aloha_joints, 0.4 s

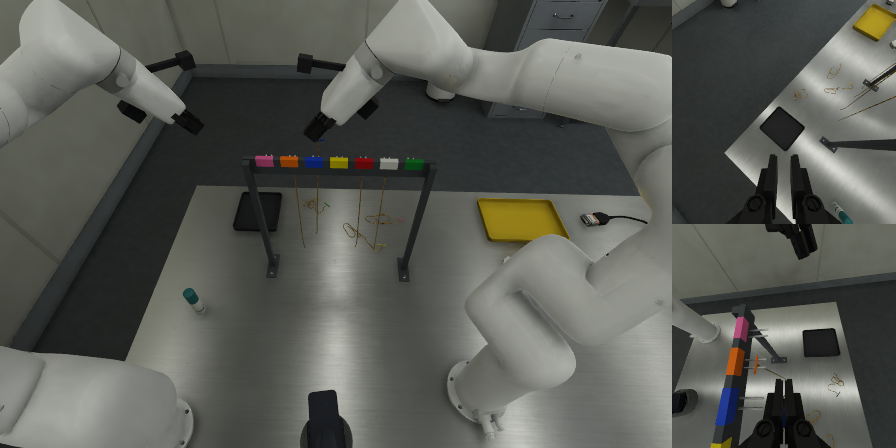R joints -71 30 108 108 7 58 -48, 491 -35 393, -2 66 -75, 98 -15 -15, 1. L joints 12 -8 -11 109 28 62 -66, 566 231 378, 28 -44 -85, -85 -53 0, 13. Camera -85 -9 802, 62 -7 -78, -11 -99 0
[0.217, -0.137, -0.185, 1.910, 0.484, 1.089, -1.151, 0.15, -1.246, 0.516, 1.884, 1.890, 0.128, 1.011, -0.838, 0.02]

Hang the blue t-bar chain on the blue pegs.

[0.217, -0.137, -0.186, 1.910, 0.485, 1.089, -1.151, 0.15, -1.234, 0.510, 1.879, 1.890, 0.131, 1.005, -0.834, 0.00]
